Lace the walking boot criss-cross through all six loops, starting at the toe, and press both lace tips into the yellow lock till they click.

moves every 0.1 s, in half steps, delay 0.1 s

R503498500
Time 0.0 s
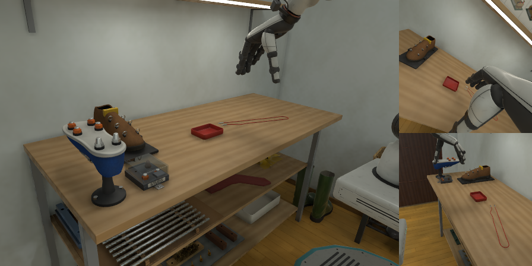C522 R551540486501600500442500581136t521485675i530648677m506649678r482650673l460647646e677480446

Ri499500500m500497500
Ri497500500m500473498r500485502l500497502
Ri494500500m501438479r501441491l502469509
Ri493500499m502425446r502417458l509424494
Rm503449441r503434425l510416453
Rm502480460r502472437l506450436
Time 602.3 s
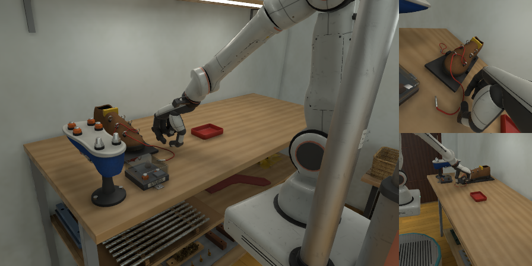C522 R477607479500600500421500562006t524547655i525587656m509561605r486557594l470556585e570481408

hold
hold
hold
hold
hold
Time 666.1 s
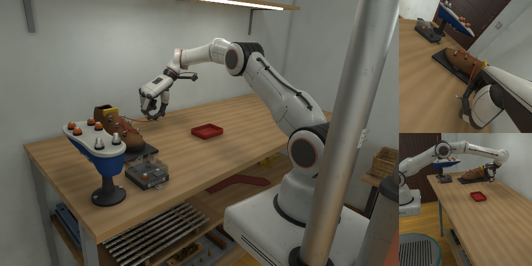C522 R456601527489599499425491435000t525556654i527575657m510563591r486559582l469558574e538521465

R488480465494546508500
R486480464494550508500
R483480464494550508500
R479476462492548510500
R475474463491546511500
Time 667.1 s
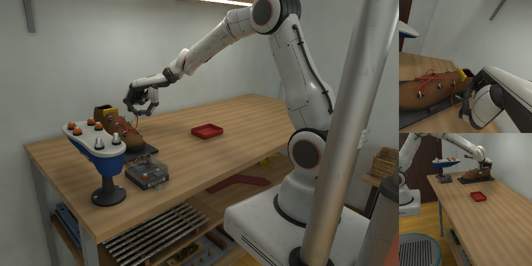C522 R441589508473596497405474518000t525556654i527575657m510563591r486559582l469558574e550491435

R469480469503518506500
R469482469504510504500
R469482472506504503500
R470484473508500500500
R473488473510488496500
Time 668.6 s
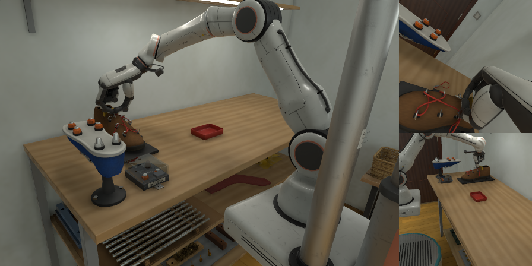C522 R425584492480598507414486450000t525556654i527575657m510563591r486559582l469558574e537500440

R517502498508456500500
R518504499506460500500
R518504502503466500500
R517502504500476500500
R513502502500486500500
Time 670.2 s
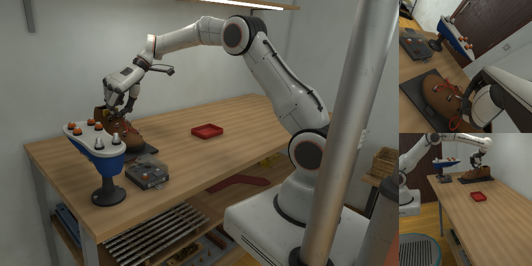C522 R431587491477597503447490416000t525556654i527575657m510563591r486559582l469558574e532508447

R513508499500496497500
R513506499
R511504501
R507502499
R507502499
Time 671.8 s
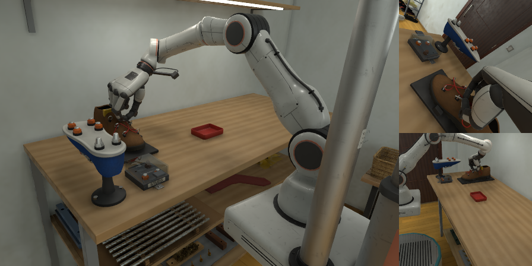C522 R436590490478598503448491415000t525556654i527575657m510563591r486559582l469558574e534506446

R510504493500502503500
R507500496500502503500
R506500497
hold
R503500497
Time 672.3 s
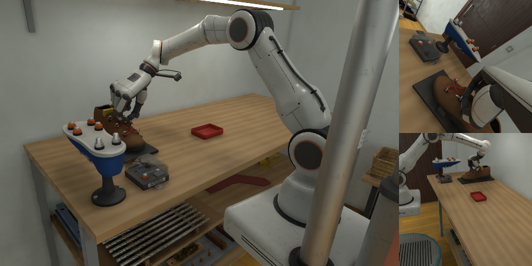C522 R437591489477597503447490416000t525556654i527575657m510563591r486559582l469558574e535504445

hold
hold
Rt500503499r500501500
Rt500501499i500499498m500500503r500500502l501500502
Rt500496500i499506499m500496506r500496505l500500504
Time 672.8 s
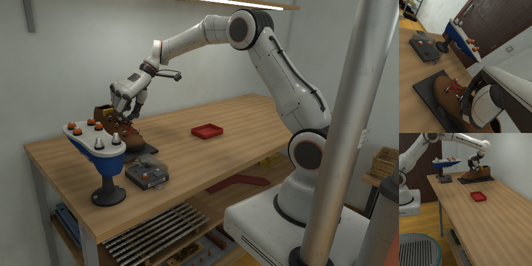C522 R437591489477597503447490416000t524556654i527575657m510563592r486560582l470558575e535504445

Rt500493501i499510500m499499507r500498509l501496506
Rt500493501i499510501m499500505r500500506l501498508
R503496500501500501500i499505500m500500504r500501505
Rm500500503r500500503l500500502
Rm500500503l500500501
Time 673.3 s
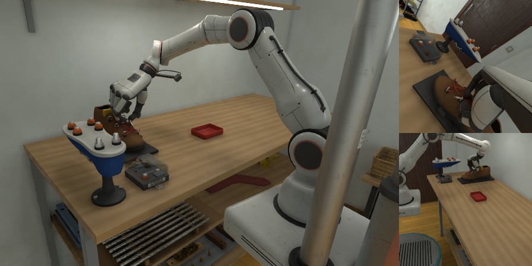C522 R437591489476597504447490415003t524548655i525585656m509561601r486557592l470556584e536504445

Rm500500503r500500502
Rm500500503
Rm500501503
hold
hold
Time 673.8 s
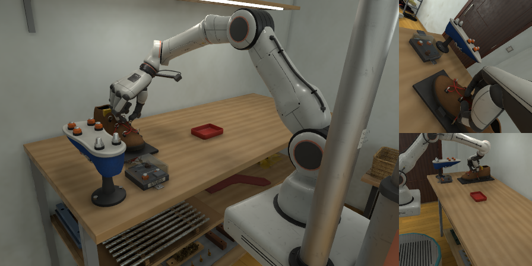C522 R437591489476597504447490415004t524548655i525586657m509561605r486557594l470556585e536504445

hold
hold
hold
hold
hold
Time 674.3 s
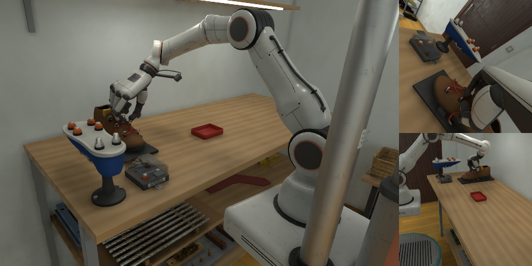C522 R437591489476597504447490415004t524548655i525586657m509562605r486557594l470556585e536504445

hold
hold
hold
hold
hold
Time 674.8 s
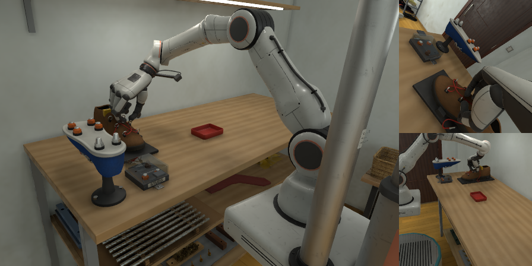C522 R437591489476597504447490415004t524548655i525586657m509562605r486557594l470556585e536504445

hold
hold
hold
hold
hold
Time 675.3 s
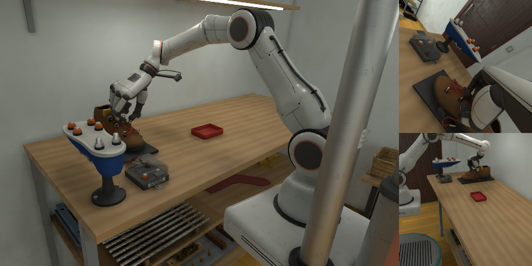C522 R437591489476597504447490415004t524548655i525586657m509562605r486557594l470556585e536504445

hold
hold
hold
R503492500
R506484500
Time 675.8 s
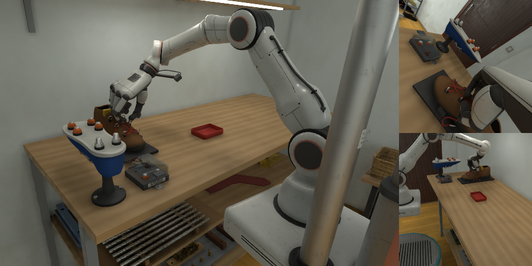C522 R437590489476597504447490415004t524548655i525586657m509562605r486557594l470556585e536504445

R508476500499504499500
R510472502497510497500
R511474509492522494500
R511480515488534492500
R509488522483544491500
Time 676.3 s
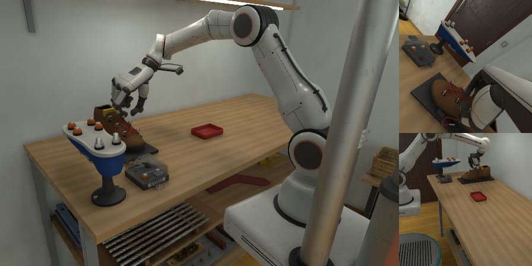C522 R440585491481598501434488426004t524548655i525586657m509562605r486557594l470556585e538501444

R509492524479552489500
R510496526479554489500
R510496526481556488500
R509494527481556488500
R510496526481554491500
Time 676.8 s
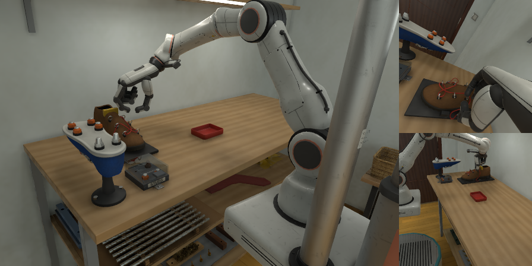C522 R442583498491599488405488471004t524548655i525586656m509562605r486557594l470556585e543498443

R509502524476552495500
R507504523473552500500
R506510522470548506500
R506514519467548508500
R506520516464548511500
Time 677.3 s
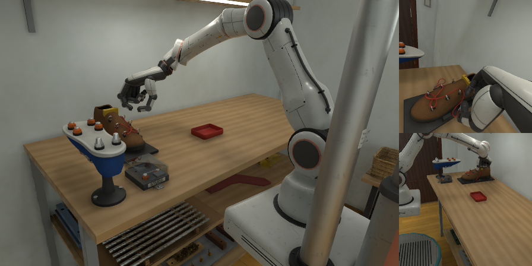C522 R443586503481592467403488521004t524548655i525586657m509562605r486557594l470556585e546497443

R505518514465546512500
R505520514465546512500
R506520513465546512500
R507522510465546512500
R505522509465546515500
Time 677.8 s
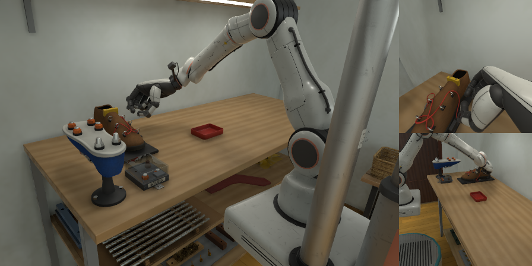C522 R442590506453574452423493564004t524548655i525586657m509562605r486557594l470556585e550496444

R501526501468540518500
R499530493471534521500
R497534484475528526500
R495534480479522527500
R494526484485516522500
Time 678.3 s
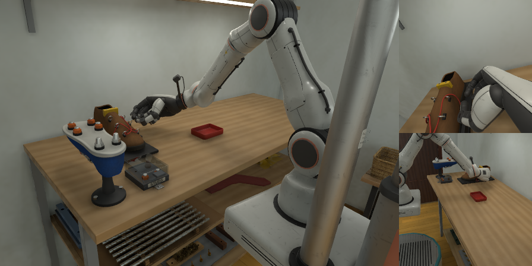C522 R440597504426548453446500584004t524548655i525586657m509562605r486557594l470556585e548497445

R498518489489510515500
R500506494
R501500499500502503500
R501498499
hold
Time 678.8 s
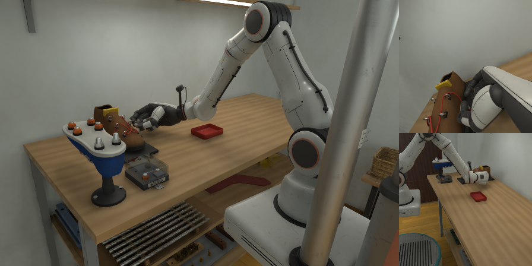C522 R439599503420541455451500587004t524548655i525586657m509562605r486557594l470556585e546499447

R500498500500498500500
R496498501500494500500
R489500502500488500500
R480500505501480499500
R473504506500476497500
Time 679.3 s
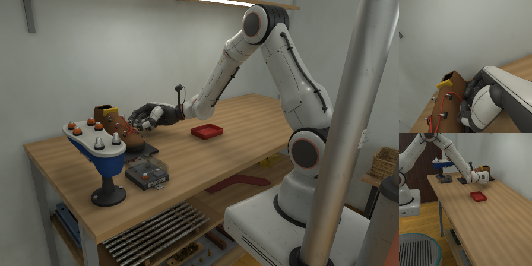C522 R436600503425542448443500582004t524548655i525586657m509562605r486557594l470556585e545502450

R471504504500476497500
R476504500500480500500
R483502496500490500500
R489504494
R493502493501500501500
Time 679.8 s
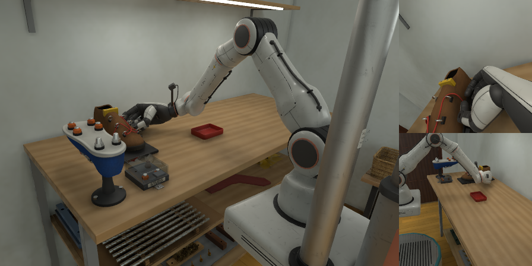C522 R431601503434542438432501573004t524548655i525585655m509562605r486557594l470556585e541509456

R495502491
Ri499501502
hold
Ri499502503
hold
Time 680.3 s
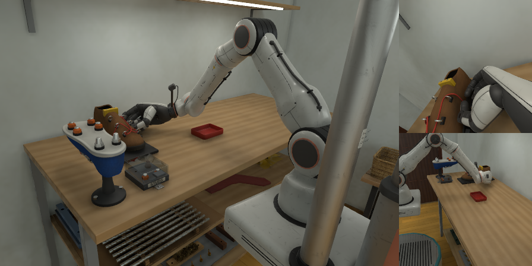C522 R431602503433542439432500574003t524548655i525584655m509562605r486557594l470556585e541509456

hold
R499500490t500499500i499503503
R503498489t500503500i500500502
Rt500505500i500496501
Rt500505500
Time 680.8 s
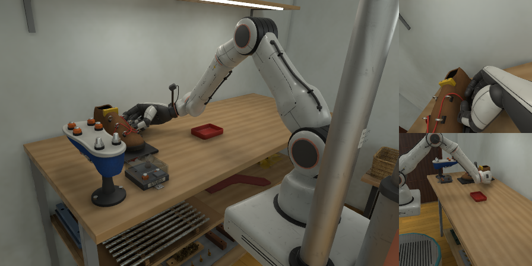C522 R431601503433542439432500574001t524551655i525584656m509562605r486557594l470556585e541508455

Rt500504500i500495500
Rt500503500i500496501
Rt500503500i500496501
R499500493t500503500i500496501
Rt500504500i500496501
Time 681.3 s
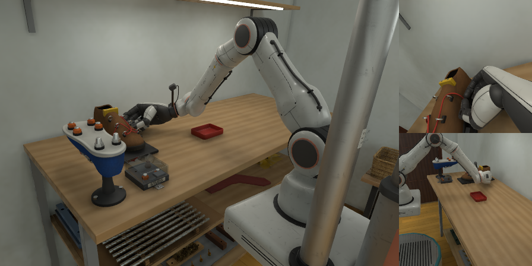C522 R431601502433542439432500574000t524556655i526578656m509562605r486557594l470556585e541508455

Rt500504500i500496501
Rt500504500i500496501
Rt500505499i500496500
R499498493t500506499i501495500
R500496494t500503498i500498499r500500499
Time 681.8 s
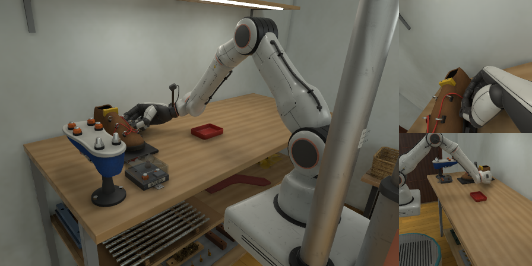C522 R432601503433542439432500574000t524559656i526576657m509562605r486557594l470556585e541508455

R506490497t501505497i501495498m500500496r500500496l500500497
R508484500503500497500t501506496m500499495l501500496
R511478503506504492500t501505497m500500495r500500496l501501496
R511472503511508488500m500500495r499500496l501501496
R510466502515512484500t500505497i500496498r499500496
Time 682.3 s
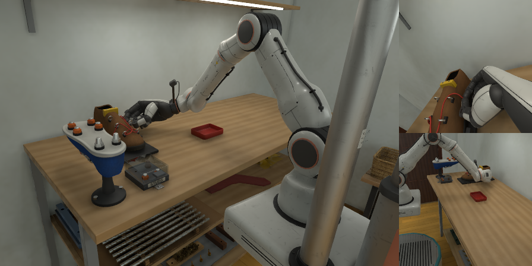C522 R434597503434548442434500576000t524558656i527575657m509562599r486557588l470557579e544503451

R507468499517514480500m500501497r500501497l500501497
R506474497514510482500i501496498m500501497r500501497
R503482497509506489500t501506497i501495498m500501497r500502498l500501498
R503490500506504495500m500500497r500501498l500501498
Ri501496498r499502498
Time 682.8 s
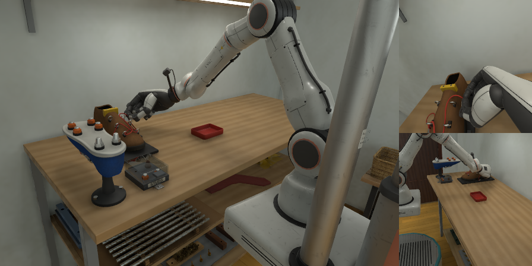C522 R435592504436561454441500581000t524558656i526575657m510563594r486559584l469558576e548495442

R501498499t500505497m499500500r500501499l501500500
Rm500500502r500500501l501499501
Ri500497498m500500503r500499502l501499502
R500492497502500496500
R500484494506500489500r500500501
R498474491514502482500l500500501
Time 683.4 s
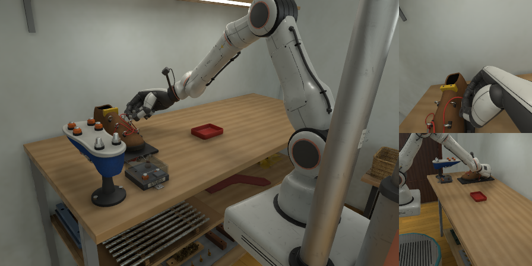C522 R435592504438564454441501581000t524559656i526576657m509562596r486559585l470557577e548494440

R496466490517502477500m500500501
R495464488517502474500
R496464490518502473500i501496498
R496464490517502474500t501505497i501495498m500500499l501500499
R499462490515500475500t501506497m500500498r499500498
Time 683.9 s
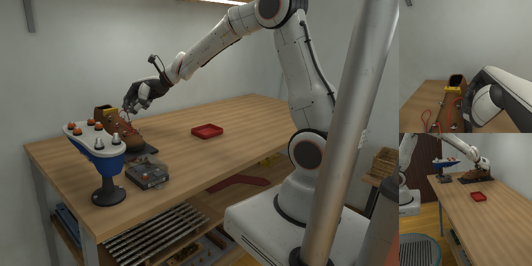C522 R434584502453582466443501582000t524559656i526576657m509562596r486559585l469557578e551489430

R502464490515500475500m500501497r499501497l500501498
R505464487514500474500m500501497l500501498
R508464488513500472500r500501498
R511464488515504472500l501500499
R511464485518506473500m500500499
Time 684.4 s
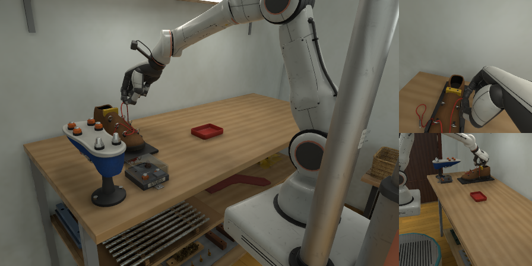C522 R436575500473594478445504583000t524559656i526575657m509563592r486560582l469558575e551487423

R517464480518510475500
R525466477518514478500
R540472472514516479500
R548474467511516482500
R554478464508516485500
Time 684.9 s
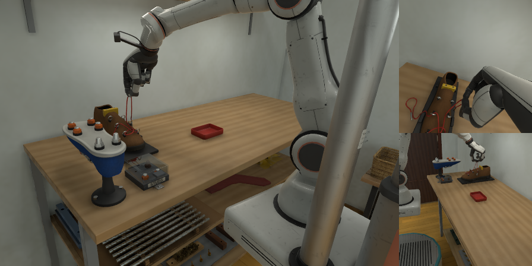C522 R443567495490599495456500590000t524559656i526575657m509563592r486560582l469558575e556484415

R557482462504518486500
R559488458502520487500
R557494456501520489500
R557500453500522492500
R556506452497522494500
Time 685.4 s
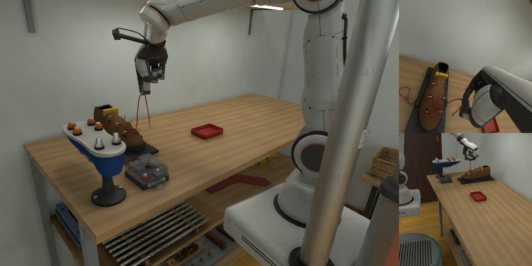C522 R458563484498600501473499596000t524559656i526575657m509563592r486560582l469558575e566481407

R555510453497522497500
R553510454497522497500
R550512454499522496500
R543514458499520496500
R537516461496518496500
